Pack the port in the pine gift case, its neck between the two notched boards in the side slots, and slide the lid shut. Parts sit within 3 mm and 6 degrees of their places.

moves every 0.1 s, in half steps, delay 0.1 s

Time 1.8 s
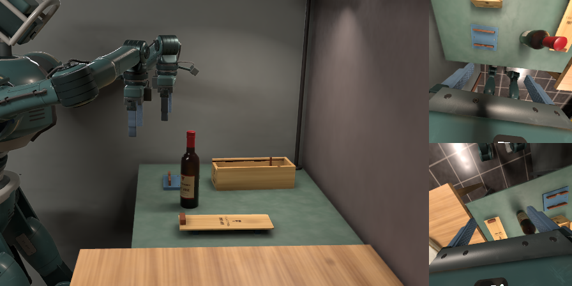C516 R446601627500600500500500600110e424557556 L464599675501600500499500400110e427573735

hold
R501500488 L496494492
R502502470 L489484481e500474492
R501502442 L480472463e499448486
R503504416 L471458446e497426474
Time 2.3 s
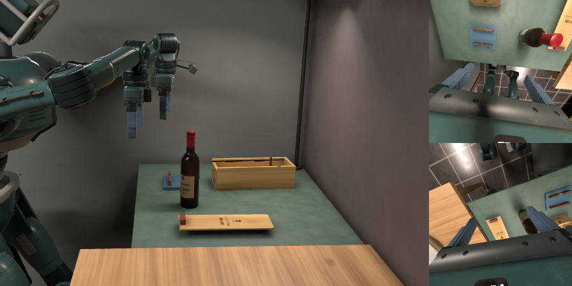C516 R447601623500600500500500600110e422557553 L462597672500600500499500400110e428570734

R504504398 L464448432e494414462
R504504390 L462444428e489412453
R506504390 L460442428e489424445
R506504390 L460442426e493442440
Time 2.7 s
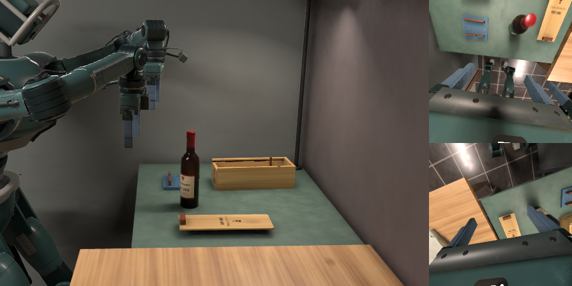C516 R448602601500600500500500600110e413561538 L455586658501600500499500400110e426553726

R504504390 L460444426e489446437
R504504390 L460444428e481444435
R504504390 L460442428e482452431
R504504390 L460442426e482462427
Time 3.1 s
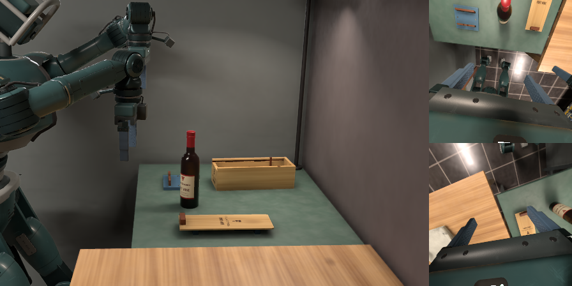C516 R449602577500600500500500600110e400565525 L446574642501600500499500400110e424540712

R506504390 L460444426
R506504390 L460444426e468460424
R506504392500500500500 L462444428e458456424
R504504396 L464446432e458466424
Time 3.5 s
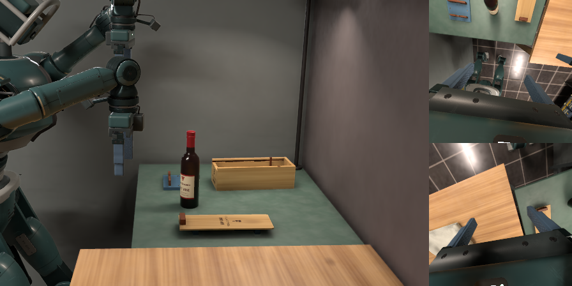C516 R451603554500600500500500600110e388569518 L437561626500600500499500400110e419532696

R503504414 L469458444
R503504436 L478470459
R502502464 L489482477
R501500486 L496492492
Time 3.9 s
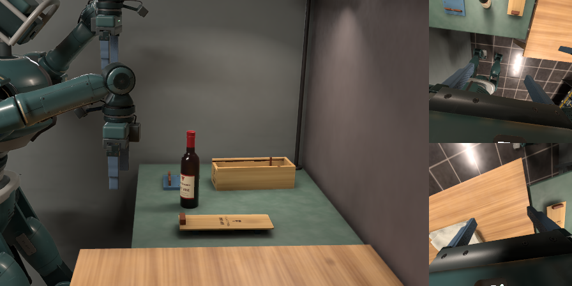C516 R451604537500600500500500600110e382571515 L431553615500600500499500400110e411527682

hold
hold
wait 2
B500500501
B501499506
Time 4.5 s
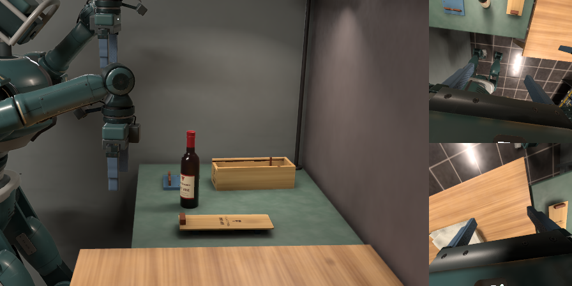C516 R451604536500600500500500600110e382571515 L431552614500600500499500400110e410527681

B503498514
B505496524
B507494533
B509493542
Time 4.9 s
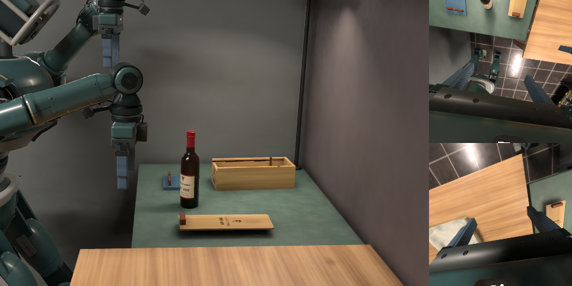C516 R457604539500600500496500600110e388571516 L433552617500600500503500400110e410527682

B511492550
B513491558
B514490565
B515489570
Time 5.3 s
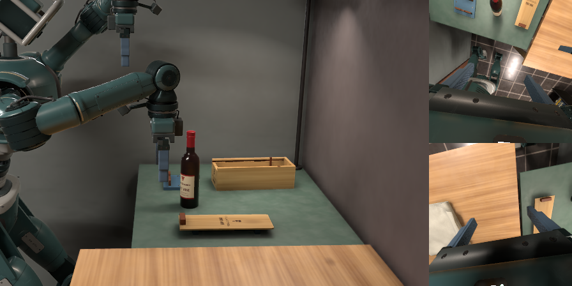C516 R476604554500600500481500598110e411571520 L441552627500600500518499402110e409527688

B516489575
B517489577
B518488580
B518487581
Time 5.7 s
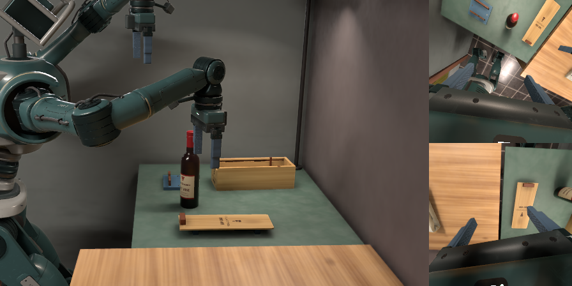C516 R500604580500600500460500592110e444571534 L450552644501600500539499408110e405527697

B518487582
B517488581
B517489578
L498500500 B516489573
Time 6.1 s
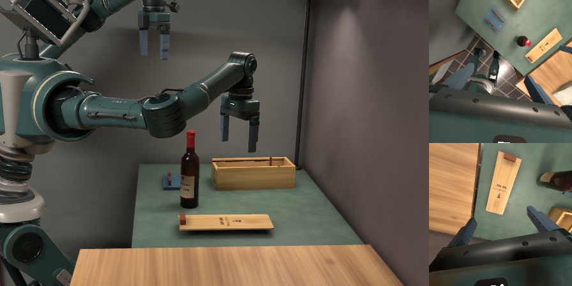C516 R519604615500600500439500579110e477571556 L455553665501600500560499420110e398527705

B515489570
B513490563
B512491557
B511492549
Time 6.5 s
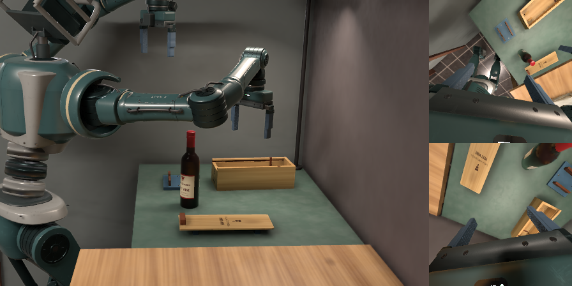C516 R528604648500600500424500564110e499571582 L455553683501600500576499435110e391527711

B509494542
B507495532
B505496524
B503498514
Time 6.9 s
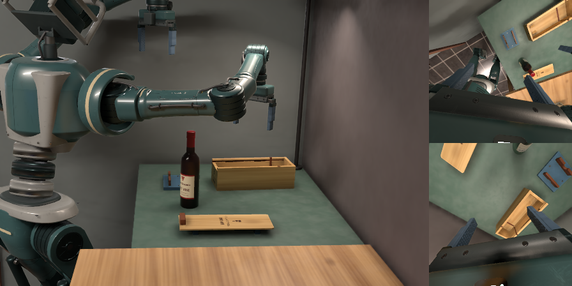C516 R530604669500600500416500554110e510571600 L453553695501600500583499445110e386527713

hold
hold
hold
hold
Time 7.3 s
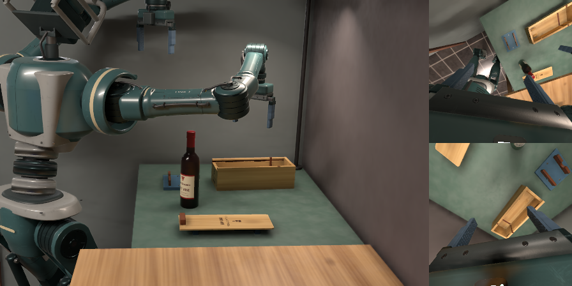C516 R530604673500600500415500552110e512571603 L453553697501600500585499447110e385527714

hold
hold
hold
R496500502500506500460
R492502504500514500460
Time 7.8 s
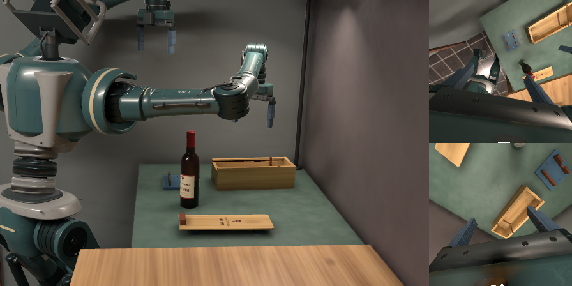C516 R530604673500600500415500552110e512571603 L453553697501600500585499447110e385527714

R488502507500524500460
R483502509500530500460
R481504511500534500460
R481504511500536500460
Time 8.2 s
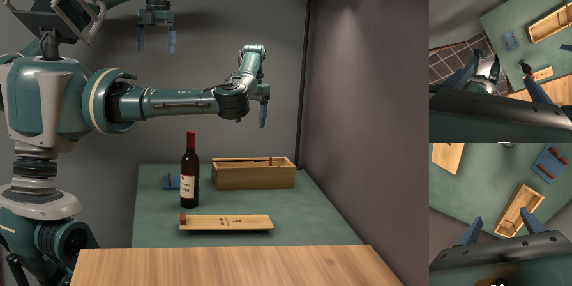C516 R528604674500600500424500565077e512571604 L453553697501600500585500447110e385527714

R481504511500538500460
R481504511500538500500
R479504511500536500500
R479504511500536500500
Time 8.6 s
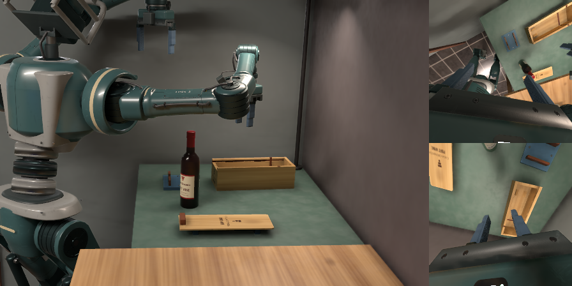C516 R524605677500600500445500583041e512571605 L453553697501600500585500447110e385527714

R479504509500538500500
R481504509500536500500
R481504511500536502500
R479504511500536502500
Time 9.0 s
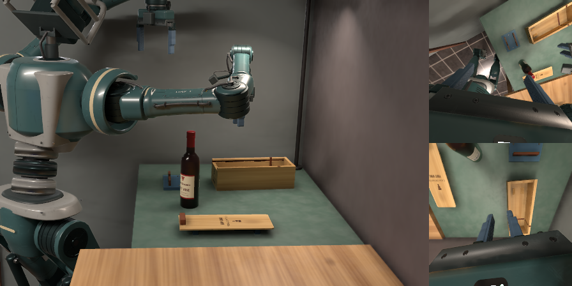C516 R519606679501600500470500595028e512572606 L453553697501600500585500447110e385527714

R479504511500538500500
R481504511500538500500e500490506
R479506511500536500500e500490504
R477508511500536500500e501500510
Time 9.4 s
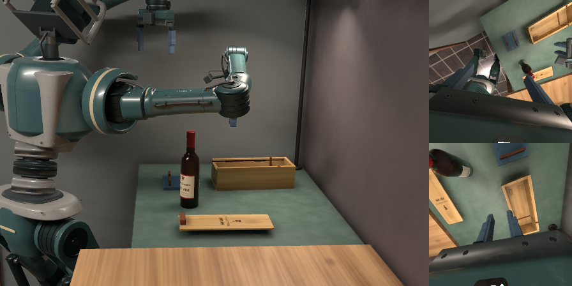C516 R515607681500600500497500600028e513571608 L453553697501600500585499447110e385527714

R473512511500538500500e501502510
R470516508500538500500
R466520508500536500500
R464526508500536500500
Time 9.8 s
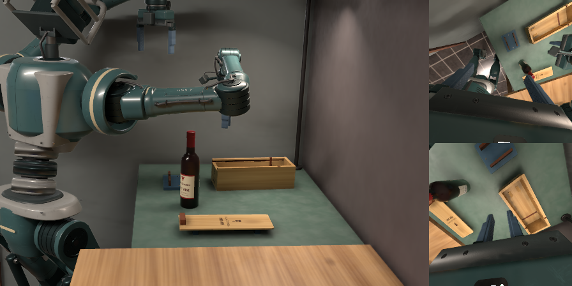C516 R509610683500600500525500597028e513571609 L453553697501600500585499447110e385527714

R459530510500536500500
R456534508500538500500
R456536508500538500500
R454536507500538500500
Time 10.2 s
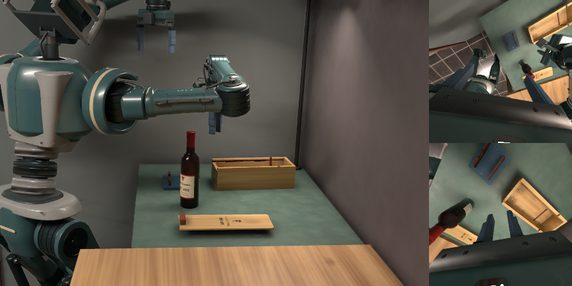C516 R500616685500600500550500586028e513572611 L453553697501600500585500447110e385527714

R454536507500538500500
R454538507500536500500
R454538507500536500500
R454538507500538500500
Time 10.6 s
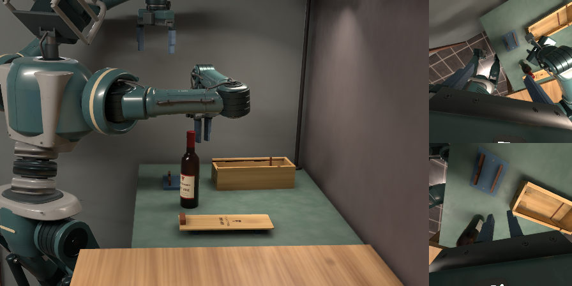C516 R490624687500600500572500569028e514573615 L453553697501600500585500447110e385527714

R453536509500538500500e500500528
R454536507500538500500
R454536507502538500500
R452538507502536500500
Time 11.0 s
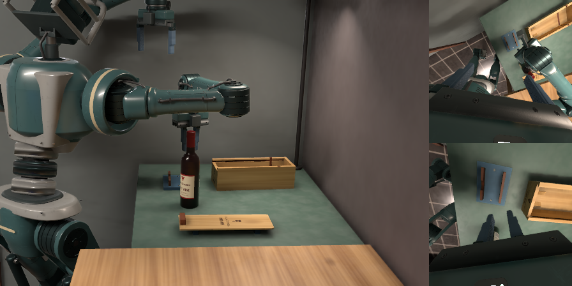C516 R480632688500600499589500546028e514574621 L453553697501600500585500447110e385527714

R454538507500536500500
R454540507500536500500
R464550508500530500500
R474560505500522500500
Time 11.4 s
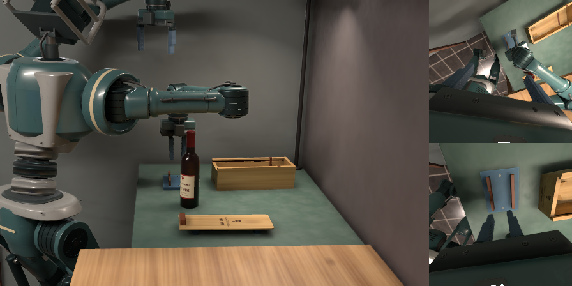C516 R469640690500600500598500521028e513577629 L453553697501600500585500447110e385527714

R486556501
R496542500500504502500
R500524500
R500510500500500500500
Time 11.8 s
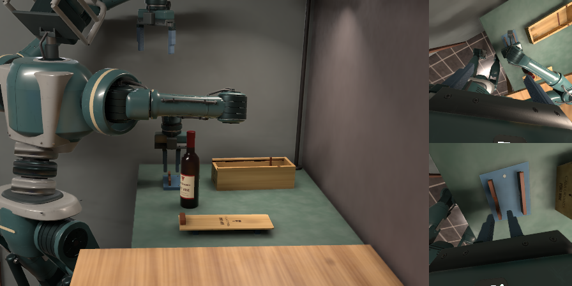C516 R466652690500600500599500511028e513583633 L453553697501600500585500447110e385527714

hold
hold
R500500500
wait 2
R494512498500498500490
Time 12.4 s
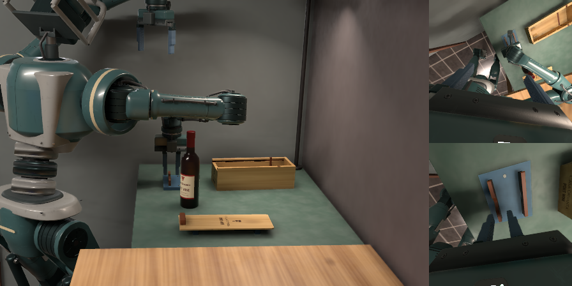C516 R466653690500600500599500511028e513583633 L453553697501600500585500447110e385527714

R488526497502498502500
R490532497
R496530500
R500520500
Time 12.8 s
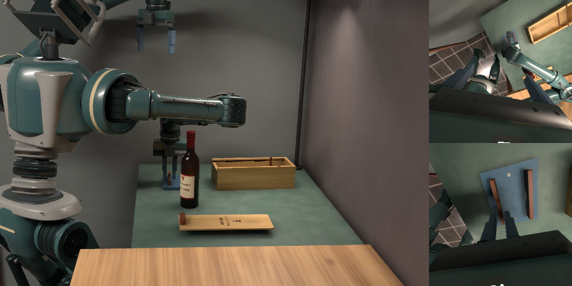C516 R464657690499600500599501512018e512586633 L453553697501600500585499447110e385527714

hold
hold
R500500500500500500482
hold
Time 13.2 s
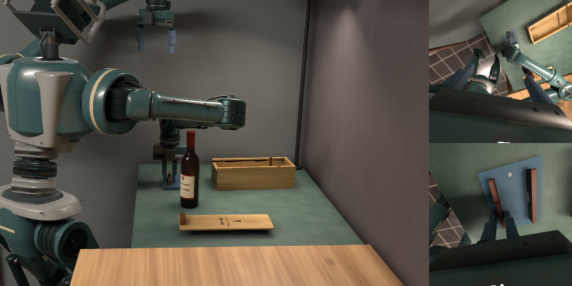C516 R464660690499600500599501511018e512587633 L453553697501600500585499447110e385527714

hold
hold
hold
hold
R498482500500500500500e500488502
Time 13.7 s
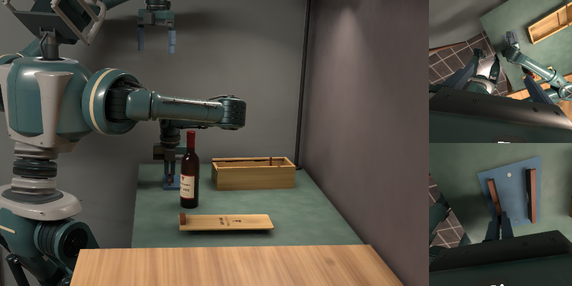C516 R464660690499600500599501511006e512587633 L453553697501600500585500447110e385527714

R500462500e502476498
R512442503500500498500
R530432506500500496500
R559438511500498492500
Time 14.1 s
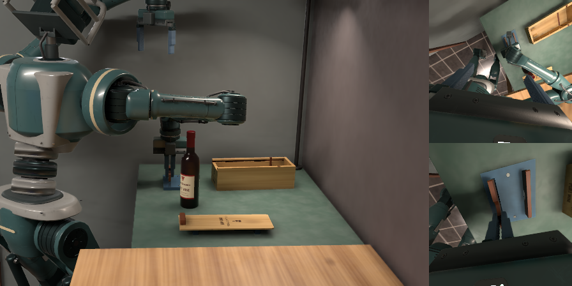C516 R465653690500600501599500512006e513583633 L453553697501600500585499447110e385527714

R585452515501498490500
R597458517501498488500
R599460519503498486500
R599466517503496486500
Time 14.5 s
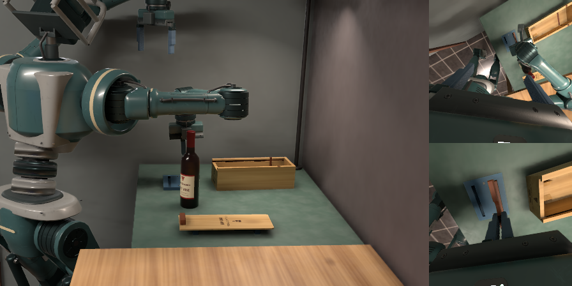C516 R481641693506600501599493513006e514578626 L453553697501600500585499447110e385527714

R601470515501496486500e501482480
R603474514501498488500
R602480512501498488500
R604486508503498490500
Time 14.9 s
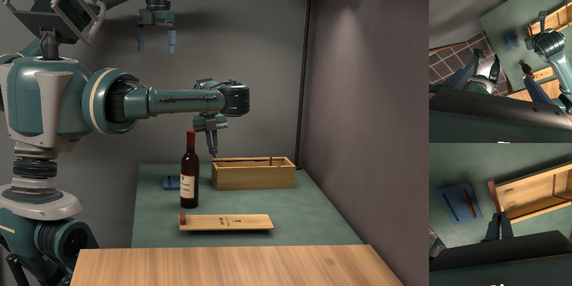C516 R503635697516599503598484515006e514574622 L453552697501600500585500447110e385527714

R608492506503498490500
R608498506503498490500
R604502506501498490500
R606502506501500490500
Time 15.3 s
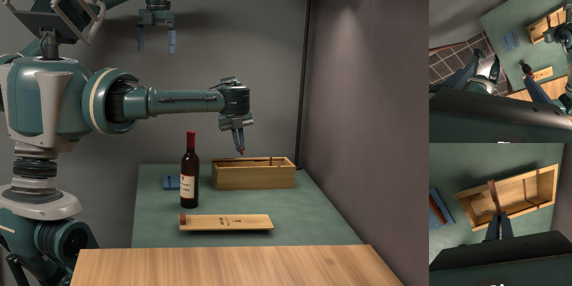C516 R526633699522597504596477516006e514575621 L453553697501600500585500447110e385527714

R602502506501500490500
R590506503502498492500
R572514502502498494500e499498516
R544522502502498496500e499502510
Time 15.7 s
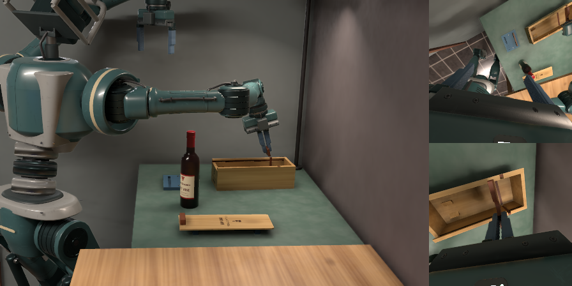C516 R548634700528596505594471517006e514576624 L453553697501600500585499447110e385527714

R516526503
R502522500500498498500
R500510500
hold
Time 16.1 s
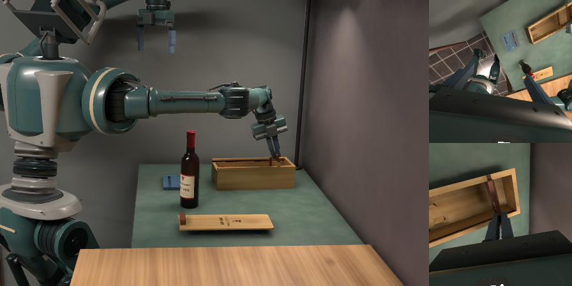C516 R554638700530595506593469518006e514577625 L453553697501600500585500447110e385527714

hold
hold
R500508502
R502514504502500502500
R502518502
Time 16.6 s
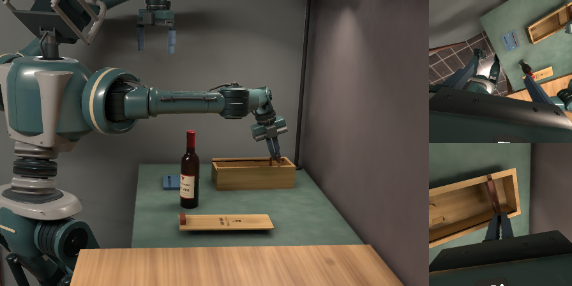C516 R554639700530595506593469518006e514577625 L453553697501600500585499447110e385527714

R500514502
R496510500
R494506498
R496506498500500506500
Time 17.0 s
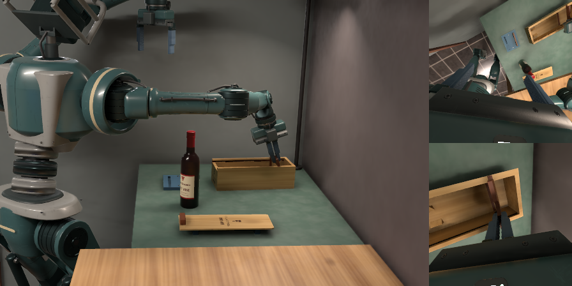C516 R554642701530595507594469518006e514578626 L453552697501600500585499447110e385527714

R496506500497500512500
R498506500497500518500
R498506500497500524500
R498506500495500526500
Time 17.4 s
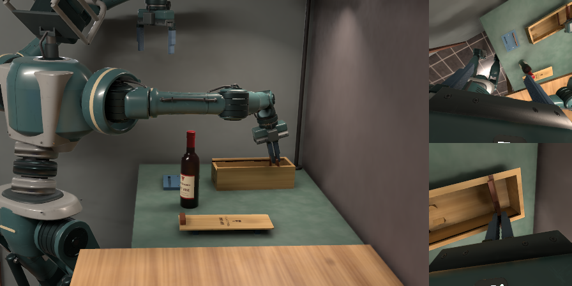C516 R554643700523597506595476518006e514579627 L453553697501600500585500447110e385527714

R498508500495500524500
R496508500497500518500
R496508500497500512500
R496510500498500508500
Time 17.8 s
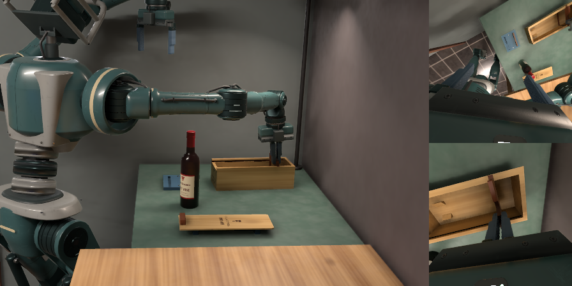C516 R554644700507600503598492519006e513580633 L453553697501600500585500447110e385527714

R498512500500500506500
R498508500500500504500
R498504500
hold
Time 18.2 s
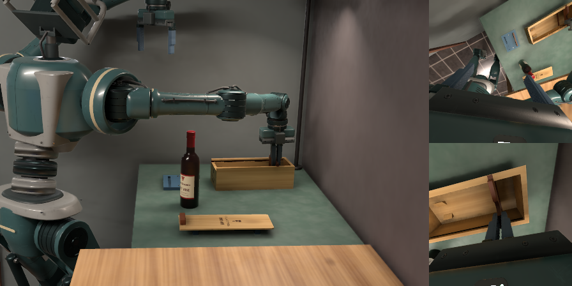C516 R554646700503600502598497519006e512581636 L453553697501600500585500447110e385527714

hold
hold
R498510500500500504500
R498520502498502508500
R500534502
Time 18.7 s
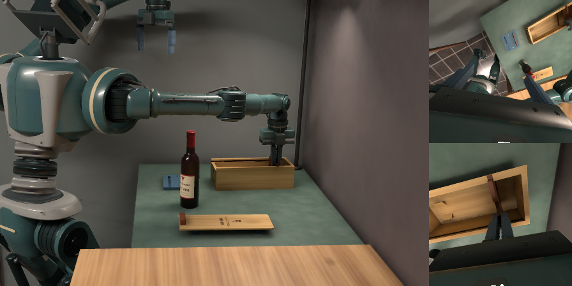C516 R553647700501600501598498519006e512582636 L453553697501600500585500447110e385527714

R500544500
R500546498
R500542500
R500530502
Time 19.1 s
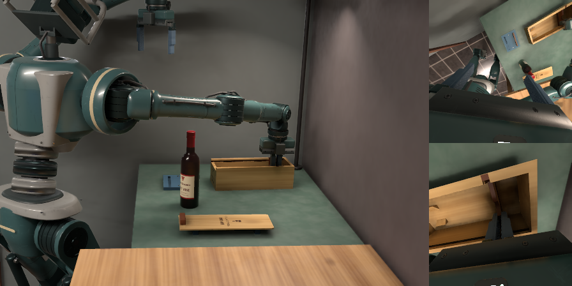C516 R553656700500600500598500518006e511586639 L453553697501600500585500447110e385527714

R500520500
hold
R502504500
hold
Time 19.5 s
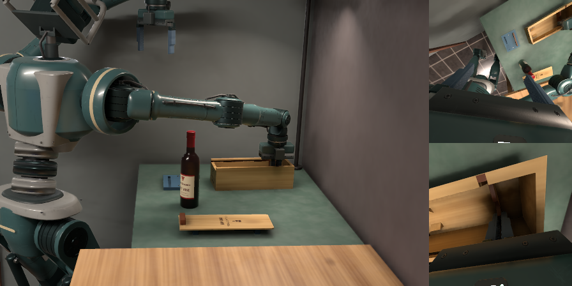C516 R553660701500600501598500518006e511588640 L453552697501600500585499447110e385527714

hold
hold
R500504500500500500512
hold
hold
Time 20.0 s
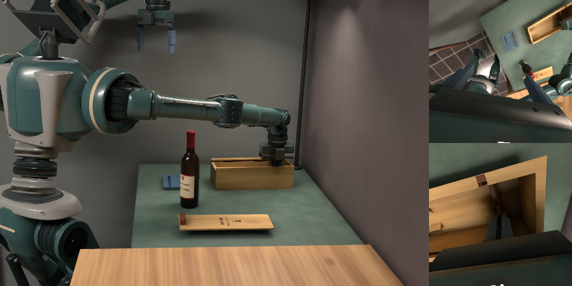C516 R553660701500600500598500518006e510588641 L453552697501600500585499447110e385527714

hold
hold
hold
hold
R502480498
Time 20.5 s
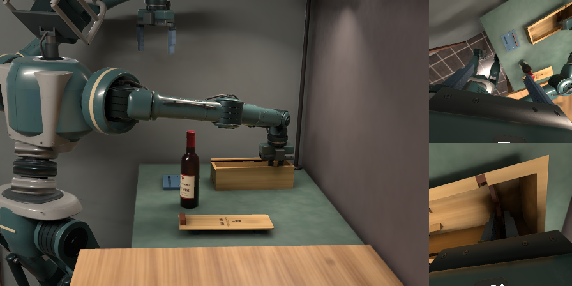C516 R553660701500600500598500518018e510588641 L453552697501600500585499447110e385527714

R500458498
R500434500
R498420500502498500500
R493416490506498502500
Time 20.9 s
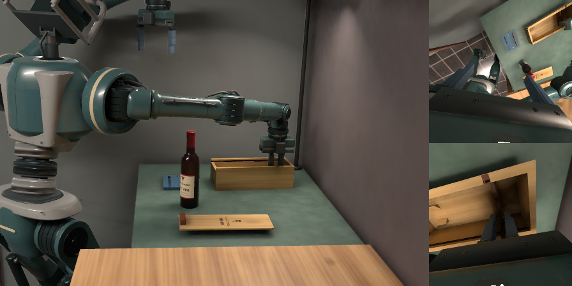C516 R553652700500600500598500518018e511584639 L453553697501600500585500447110e385527714

R485426475512496507500
R474452457519492511500
R463474440527488515540
R458486430531486518540
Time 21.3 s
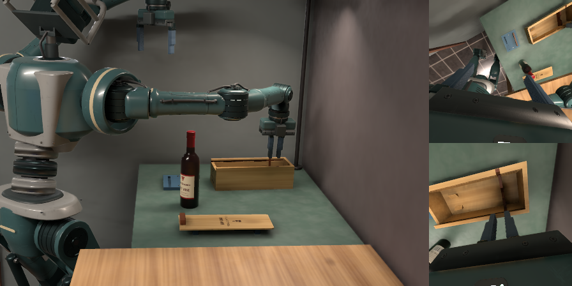C516 R550637695496599509598502521018e514579626 L453553697501600500585499447110e385527714

R458486430533486516540
R458486432533486516540
R456484430531486518540
R456484430531486518540
